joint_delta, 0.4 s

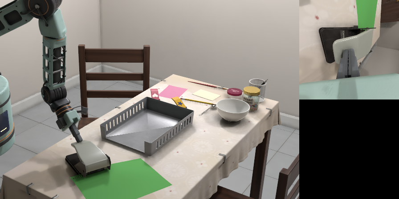R joints -18 55 10 134 38 -56 88, 493 126 69, 70 -14 -70, 69 -15 71, 0. Torso joints 193. Camera 1554 -1029 995, -50 76 -43, 83 56 2

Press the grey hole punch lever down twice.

R510453499511509544477501
